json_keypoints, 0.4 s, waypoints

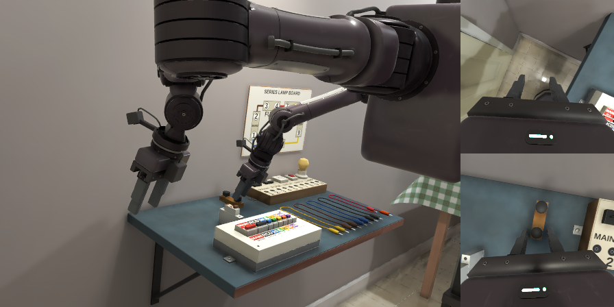R 630 -113 44, 37 10 -92, 26 -96 0, 40. L 407 386 171, 29 14 -95, 34 -94 -3, 51. Base. Camera -228 791 458, 70 -68 -22, -67 -73 12
{"right": {"points": [584.8, -124.9, 155.0, 621.7, -84.0, 44.3, 637.6, -141.9, 44.5]}, "left": {"points": [373.1, 369.5, 285.0, 419.5, 353.0, 170.1, 395.3, 419.2, 172.4]}, "base": [0.0, 0.0, 0.000]}

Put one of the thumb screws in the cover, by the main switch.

{"right": {"points": [585.8, -123.6, 148.9, 626.8, -96.0, 38.3, 635.2, -126.9, 38.4]}, "left": {"points": [373.3, 370.9, 285.6, 419.3, 353.3, 170.7, 395.7, 419.7, 172.7]}, "base": [0.3, 0.0, 0.000]}
